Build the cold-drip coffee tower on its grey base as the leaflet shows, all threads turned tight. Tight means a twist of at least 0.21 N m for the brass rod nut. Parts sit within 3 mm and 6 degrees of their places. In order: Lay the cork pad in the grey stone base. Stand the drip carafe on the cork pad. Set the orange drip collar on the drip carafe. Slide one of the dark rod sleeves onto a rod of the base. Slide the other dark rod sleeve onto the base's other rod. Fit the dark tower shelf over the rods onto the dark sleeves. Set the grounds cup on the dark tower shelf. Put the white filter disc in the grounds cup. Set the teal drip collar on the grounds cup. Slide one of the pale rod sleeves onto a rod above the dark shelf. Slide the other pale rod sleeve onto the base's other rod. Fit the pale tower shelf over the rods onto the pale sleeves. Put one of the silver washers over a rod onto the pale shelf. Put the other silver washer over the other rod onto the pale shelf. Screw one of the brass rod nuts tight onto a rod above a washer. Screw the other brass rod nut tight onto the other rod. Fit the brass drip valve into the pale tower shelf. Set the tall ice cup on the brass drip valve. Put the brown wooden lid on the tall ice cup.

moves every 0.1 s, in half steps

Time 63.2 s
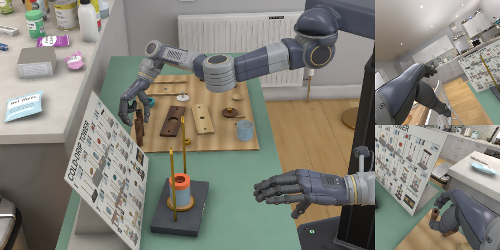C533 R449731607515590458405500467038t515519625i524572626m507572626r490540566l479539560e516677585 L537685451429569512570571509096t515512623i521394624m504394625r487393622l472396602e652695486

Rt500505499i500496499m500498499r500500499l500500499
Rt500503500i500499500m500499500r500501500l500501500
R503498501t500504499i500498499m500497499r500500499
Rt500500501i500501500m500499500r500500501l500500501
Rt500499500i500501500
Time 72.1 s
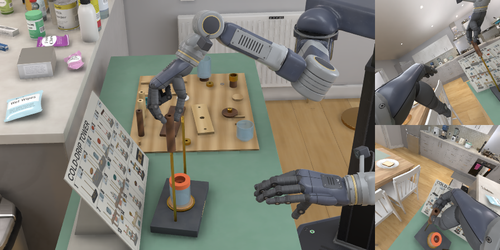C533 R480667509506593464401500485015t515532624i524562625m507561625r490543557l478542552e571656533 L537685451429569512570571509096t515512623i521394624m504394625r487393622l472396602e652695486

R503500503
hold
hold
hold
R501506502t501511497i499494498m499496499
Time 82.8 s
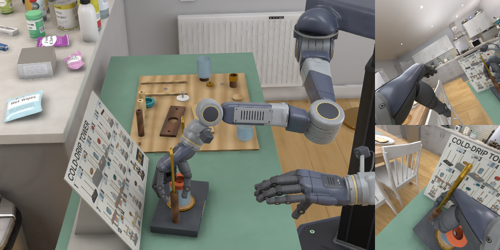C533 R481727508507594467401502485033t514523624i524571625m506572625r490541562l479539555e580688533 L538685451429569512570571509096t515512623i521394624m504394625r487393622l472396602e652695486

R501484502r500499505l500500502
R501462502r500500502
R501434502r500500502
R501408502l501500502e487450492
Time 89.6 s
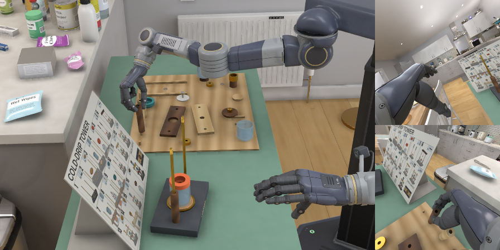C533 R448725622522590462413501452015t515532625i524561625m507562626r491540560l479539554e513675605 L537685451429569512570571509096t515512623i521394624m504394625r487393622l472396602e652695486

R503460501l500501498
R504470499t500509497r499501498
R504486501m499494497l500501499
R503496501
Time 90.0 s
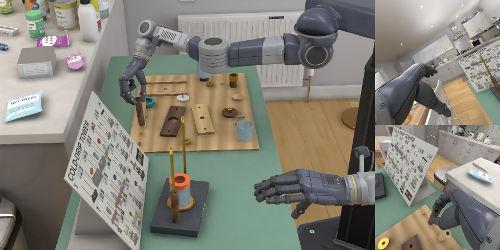C533 R449719622522590462413501452015t515532624i524561625m506562626r490541557l479541552e512671604 L537685451429569512570571509096t515512623i521394624m504394625r487393622l472396602e652695486

Rr500501499l500501499
hold
R508490491
R516478476501502502500t500508498r500501499
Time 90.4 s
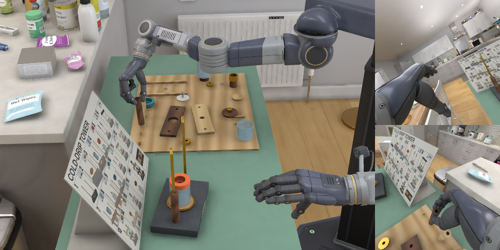C533 R449719622522590462412501452015t515532624i524561625m506562625r490542557l478542551e512671603 L537685451429569512570571508096t515512623i521394624m504394625r487393622l472396602e652695486

R524460457501506502500t499507498
R535444439501508502500
R541436429503508501500
R541436424502508499500e530466403
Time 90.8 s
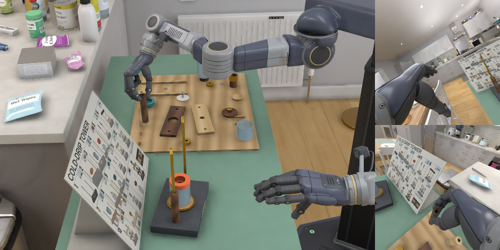C533 R455708610518591462410500457015t515531624i524561625m506561625r490542556l478542551e515667585 L537685451429569512570571509096t515512623i521394624m504394625r487393622l472396602e652695486

R539434425502508499500e537464409
R540434427502510499500e541468416
R540434427502510499500e547470421
R540434427500508500500i500498499m500495498r500500501l500500501e549472428
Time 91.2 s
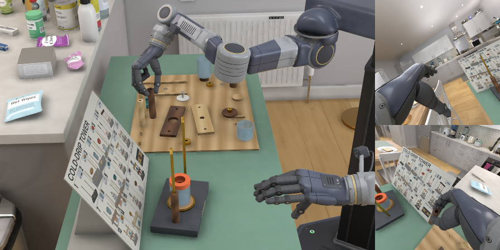C533 R463694593515591462407500464015t515531624i523561625m506561625r490542556l478542551e524659566 L537685451429569512570571509096t515512623i521394624m504394625r487393622l472396602e652695486

R540436427501508502500e556474430
R540436427503508501500
R542434426502508499500
R542434426502510499500
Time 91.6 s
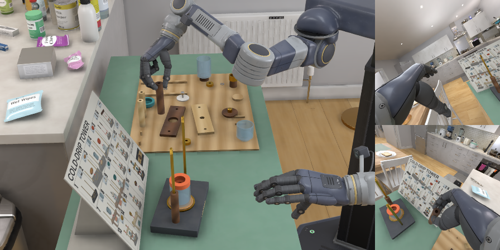C533 R472680576511592462405499470015t515531624i524561625m506561625r490542557l478542552e537654551 L537685451429569512570571509096t515512623i521394624m504394625r487393622l472396602e652695486

R540436427502510499500
R540436427502508499500e568484456
R540436427501508502500e568482462
R540436427501510502500
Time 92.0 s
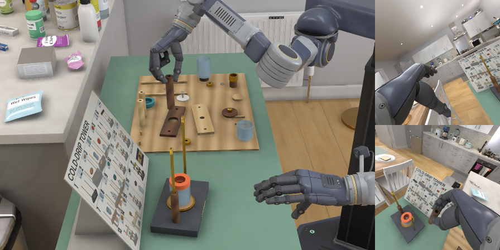C533 R480666560508593463403499477015t515531624i524561625m506561625r490542557l478542552e552650541 L537685451429569512570571509096t515512623i521394624m504394625r487393622l472396602e652695486

R539444429502510499500
R536460434502508499500
R527486452502506499500
R514518477
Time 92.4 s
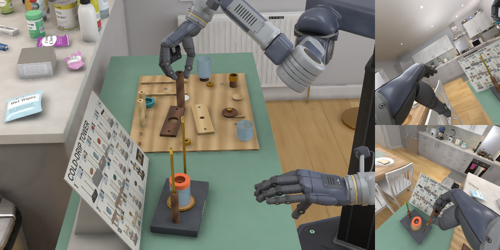C533 R487658546505593464401500484015t515531624i524561625m506561625r490542557l478542552e563651536 L538685451429569512570571509096t515512623i521394624m504394625r487393622l472396602e652695486

R505526494
R501514502
R501502504
hold
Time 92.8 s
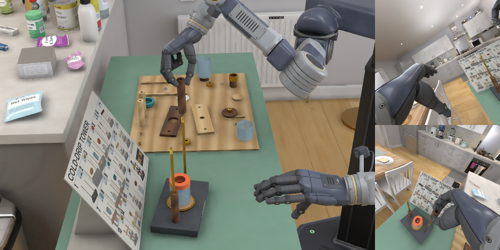C533 R487662545506593464401500484015t515531624i524561625m506561625r490542557l478542552e564654535 L537685451429569512570571509096t515512623i521394624m504394625r487393622l472396602e652695486

hold
hold
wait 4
R503504501
R503510501
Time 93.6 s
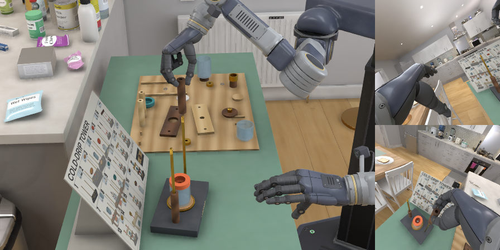C533 R487662545506593464401500484015t515531624i524561625m506561625r490542557l478542552e564654535 L537685451429569512570571509096t515512623i521394624m504394625r487393622l472396602e652695486

R503512501
R503512501
R501510502
R501508504e506500498
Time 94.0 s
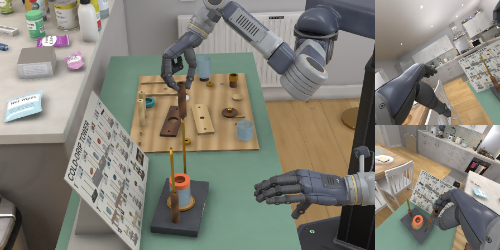C533 R487665545506593464401500484015t515531624i524561625m506561625r490542557l478542552e565656534 L537685451429569512570571509096t515512623i521394624m504394625r487393622l472396602e652695486

R503508503
R503508501
hold
hold
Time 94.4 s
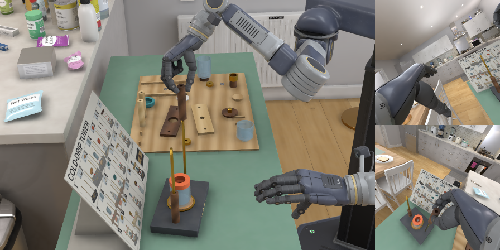C533 R487667545506593464401500484015t515531624i524561625m506561625r490542557l478542552e566656534 L538685451429569512570571509096t515512623i521394624m504394625r487393622l472396602e652695486

hold
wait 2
R503508501t500511497i499497500m500492497
R503516501t500517495i499494499m500490496
R503518501i499494498m500490495
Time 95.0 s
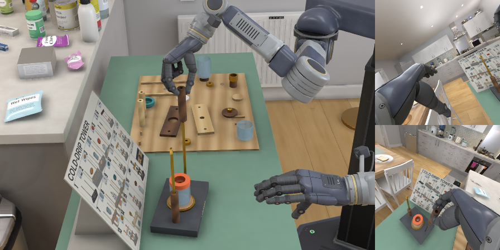C533 R487669545506593464401500484014t515532624i524560625m506561625r490542557l478542552e566658534 L537685451429569512570571509096t515512623i521394624m504394625r487393622l472396602e652695486

R503516501i499494498m500489495r500501499
R503510501t501516495l500500499
R501508502500500500500
hold
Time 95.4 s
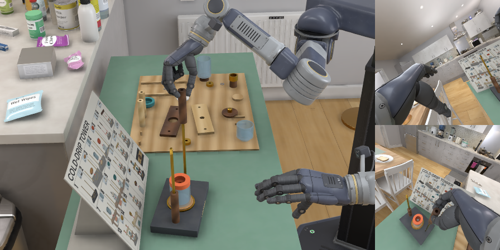C533 R488670545505593464401499484013t515532624i524560625m507561625r490543556l478542551e566659534 L538685451429569512570571508096t515512623i521394624m504394625r487393622l472396602e652695486

hold
R501502502
R501498502
R501494502
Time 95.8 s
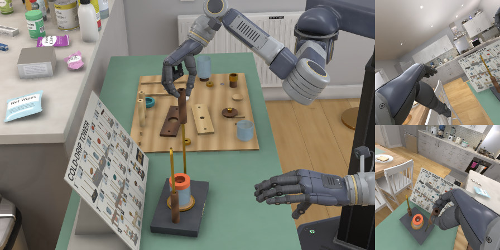C533 R487670545505593464401499484013t515532624i524560625m507561625r490543556l478542551e566659534 L538685451429569512570571509096t515512623i521394624m504394625r487393622l472396602e652695486

R503490501
R503490501
hold
hold
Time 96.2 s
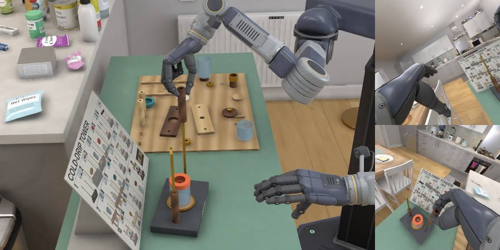C533 R487669545505593464401499484014t515532624i524560625m507561625r490543556l478542551e566658534 L538685451429569512570571509096t515512623i521394624m504394625r487393622l472396602e652695486

hold
hold
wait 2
R503506503
R503512503
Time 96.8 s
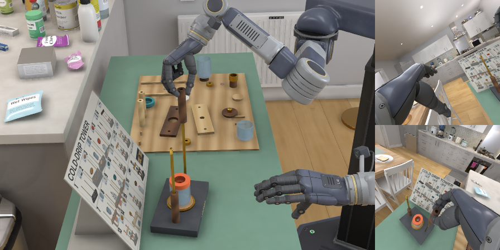C533 R487670545505593464401500484014t515532624i524560625m507561625r490543556l478542551e566658534 L537685451429569512570571509096t515512623i521394624m504394625r487393622l472396602e652695486

R503512501
R501508502
R501508502
hold
hold
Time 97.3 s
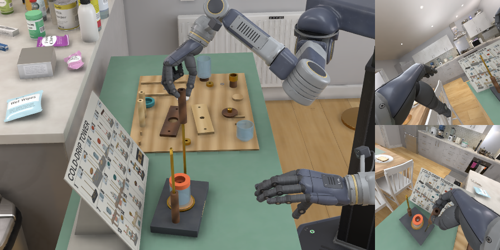C533 R487670545505593463401499484013t515532624i524560625m507561625r490543556l478542551e566659534 L538685451429569512570571509096t515512623i521394624m504394625r487393622l472396602e652695486

R501504502
R501498502
R501494502
R501490502
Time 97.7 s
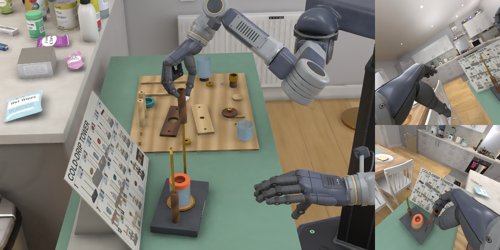C533 R487670545505593464401500484014t515532624i524560625m507561625r490543556l478542551e566659534 L537685451429569512570571509096t515512623i521394624m504394625r487393622l472396602e652695486

R503490501
hold
Rt499517494m499490496
hold
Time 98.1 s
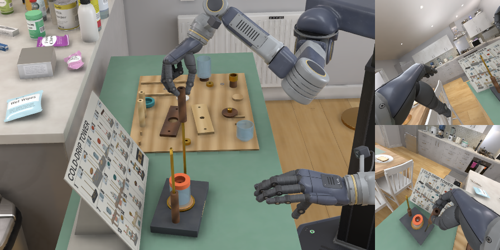C533 R487669545505593464401499484013t515532624i524560625m506561625r490543556l478542551e566658534 L538685451429569512570571509096t515512623i521394624m504394625r487393622l472396602e652695486

hold
hold
hold
R503504501501500502500
R503510501
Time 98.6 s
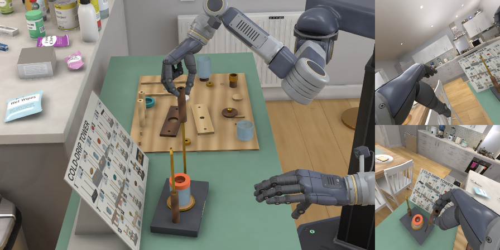C533 R487669545505593464401499484013t514532624i524560625m506561625r490543556l478542551e566659534 L537685451429569512570571509096t515512623i521394624m504394625r487393622l472396602e652695486

R503512501501500502500
R503510501
hold
hold
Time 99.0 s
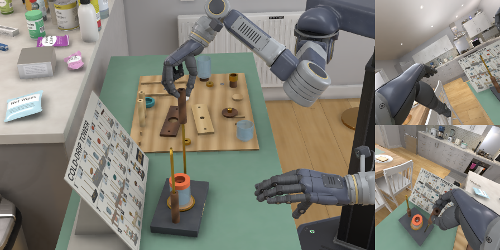C533 R487670545504593464401498484013t514532624i524560625m506561625r490543556l478542551e566660533 L538685451429569512570571509096t515512623i521394624m504394625r487393622l472396602e652695486

hold
R499504503
R501498502
R501494502
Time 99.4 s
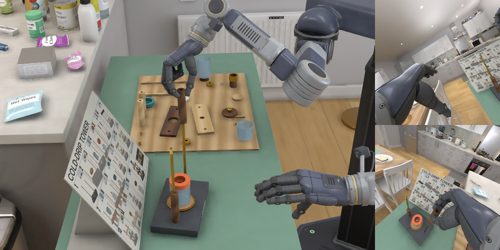C533 R487670545504593464401498484013t514532624i524560625m506561625r490543556l478542551e566660533 L538685451429569512570571509096t515512623i521394624m504394625r487393622l472396602e652695486

R501490502
hold
hold
hold
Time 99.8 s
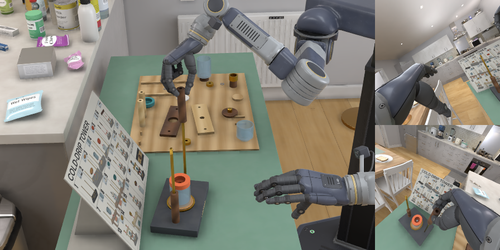C533 R487669545504593464401498484013t514532624i524560625m506561625r490543556l478542551e566659534 L538685451429569512570571509096t515512623i521394624m504394625r487393622l472396602e652695486

R503498501
hold
hold
Rt500516495
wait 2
R504502501501500502500
R506506500
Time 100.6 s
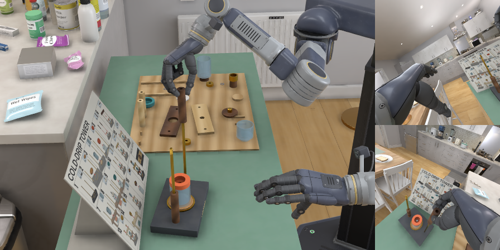C533 R487669545504593465401498484013t514532624i524560625m506561625r490543556l478542551e566659533 L537685451429569512570571509096t515512623i521394624m504394625r487393622l472396602e652695486

R506510500503500503500
R503512501e510506497
Re506502498
R503508501
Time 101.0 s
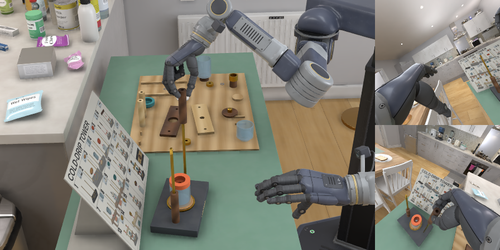C533 R488671545502594466401496484013t514532624i524560625m506561625r490543556l478542551e568660533 L538685451429569512570571509096t515512623i521394624m504394625r487393622l472396602e652695486

hold
hold
R503520501
R503542503
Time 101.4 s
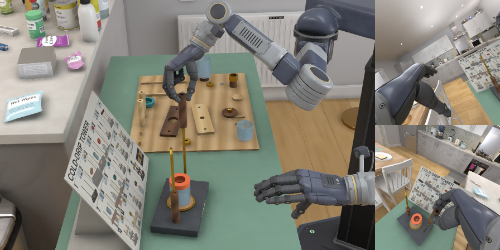C533 R488675545502594466401497484013t514532624i524560625m506561625r490543556l478542551e568662533 L537685451429569512570571509096t515512623i521394624m504394625r487393622l472396602e652695486

R503556501
R501564502
R501566502e515538495 Le496498501
R503566501e518538497
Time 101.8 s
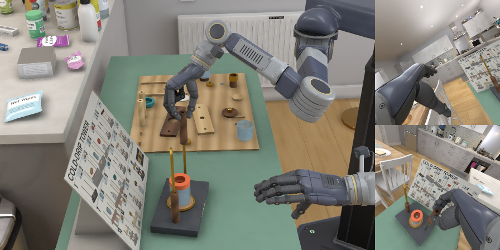C533 R488689545503594466401497484013t514532624i524560625m506561625r490543556l478542551e571670532 L537685451429569512570571509096t515512623i521394624m504394625r487393622l472396602e652695486

R503564501e515540500
R503564501e516540499
R503566501e513538502
R503566501t501516495m500489495e515538502
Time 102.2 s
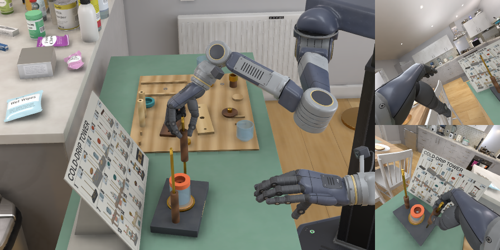C533 R488704545503594466401497484013t514532624i524560625m506561625r490543556l478542551e574679532 L537685451429569512570571509096t515512623i521394624m504394625r487393622l472396602e652695486

R503564501
R503566501
R503566501
R503562501
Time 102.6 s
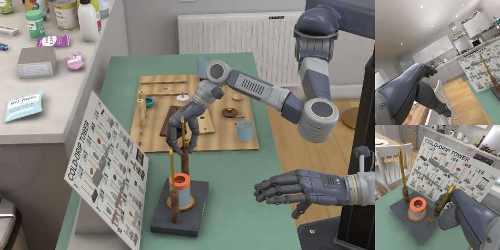C533 R488719545503594466401497484013t514532624i524560625m507561625r490543556l478542551e577687533 L537685451429569512570571509096t515512623i521394624m504394625r487393622l472396602e652695486

R503550501
R503534501e508514504
R503522501
R503514501
